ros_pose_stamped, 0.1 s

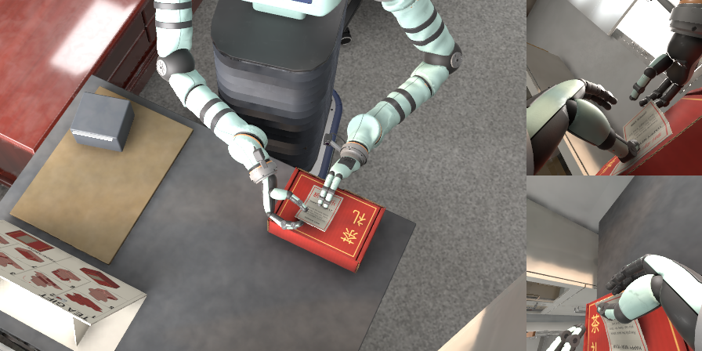R 556 184 919, 22 98 4, 84 -16 -53, 21, tips 13 23 104, 17 57 106, 4 57 105. L 506 230 912, 85 -18 -50, -49 10 -87, 62, tips 14 -4 103, 18 -78 105, 4 -79 105. Base. Camera 1148 255 2420, -40 -11 -91, -25 97 0
right_pose: {position: {x: 0.5565, y: 0.1843, z: 0.9193}, orientation: {x: -0.637, y: -0.269, z: -0.418, w: 0.590}}
right_gripper: {position: 0.0215}
right_thumb: {thumb_x: 0.0126, thumb_y: 0.0226, thumb_z: 0.1041}
right_index: {index_x: 0.0173, index_y: 0.0566, index_z: 0.1056}
right_middle: {middle_x: 0.0037, middle_y: 0.0567, middle_z: 0.1053}
left_pose: {position: {x: 0.5055, y: 0.2305, z: 0.9121}, orientation: {x: -0.546, y: 0.672, z: -0.388, w: 0.316}}
left_gripper: {position: 0.0615}
left_thumb: {thumb_x: 0.0139, thumb_y: -0.0043, thumb_z: 0.1030}
left_index: {index_x: 0.0178, index_y: -0.0781, index_z: 0.1050}
left_middle: {middle_x: 0.0038, middle_y: -0.0787, middle_z: 0.1052}
base: {forward: 0.0000, left: 0.0000, turn_left: 0.000}

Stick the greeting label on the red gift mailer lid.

right_pose: {position: {x: 0.5555, y: 0.1856, z: 0.9184}, orientation: {x: -0.637, y: -0.269, z: -0.418, w: 0.590}}
right_gripper: {position: 0.0210}
right_thumb: {thumb_x: 0.0125, thumb_y: 0.0231, thumb_z: 0.1046}
right_index: {index_x: 0.0172, index_y: 0.0566, index_z: 0.1057}
right_middle: {middle_x: 0.0034, middle_y: 0.0563, middle_z: 0.1056}
left_pose: {position: {x: 0.5092, y: 0.2302, z: 0.9242}, orientation: {x: -0.546, y: 0.672, z: -0.388, w: 0.316}}
left_gripper: {position: 0.0780}
left_thumb: {thumb_x: 0.0119, thumb_y: 0.0117, thumb_z: 0.1000}
left_index: {index_x: 0.0178, index_y: -0.0783, index_z: 0.1050}
left_middle: {middle_x: 0.0038, middle_y: -0.0789, middle_z: 0.1052}
